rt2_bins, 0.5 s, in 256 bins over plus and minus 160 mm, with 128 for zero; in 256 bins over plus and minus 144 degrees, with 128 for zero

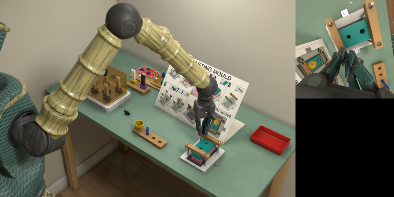R 560 -663 101, 1 0 -100, -63 78 0, 13. Base. Camera -669 -1053 1230, 70 38 -60, 47 -88 0

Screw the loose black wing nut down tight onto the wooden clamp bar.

0 128 128 128 128 128 71 252 128 128 128
